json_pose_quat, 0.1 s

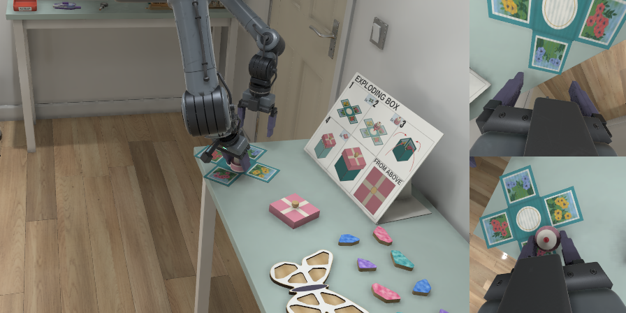R 269 -74 50, 39 31 -87, 62 -79 0, 48. L 376 96 67, -1 -2 -100, -74 67 -1, 94. Base. Camera -235 -1493 956, 28 81 -51, 96 -28 8
{"right": {"position": [0.269, -0.074, 0.050], "rotation": [0.083, -0.913, -0.316, -0.245], "gripper": 0.048}, "left": {"position": [0.376, 0.096, 0.067], "rotation": [0.011, 0.404, -0.915, 0.008], "gripper": 0.094}, "base": [0.000, 0.000, 0.000]}

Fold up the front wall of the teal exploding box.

{"right": {"position": [0.283, -0.026, 0.049], "rotation": [0.093, -0.900, -0.352, -0.242], "gripper": 0.047}, "left": {"position": [0.380, 0.091, 0.050], "rotation": [-0.001, 0.384, -0.923, 0.002]}}
